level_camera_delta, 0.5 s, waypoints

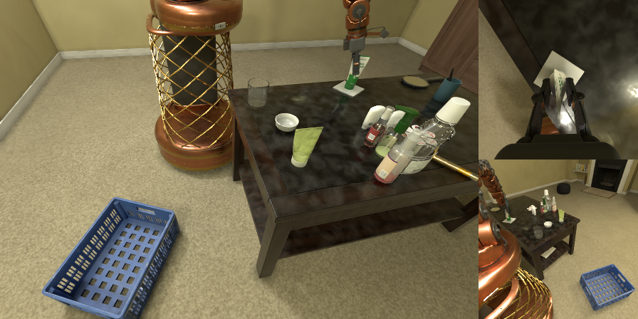R 501 394 927, 32 94 -8, -24 0 -97, 26. Camera 1034, 3 72 70, 100 -4 0

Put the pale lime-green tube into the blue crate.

R500501500500500500538
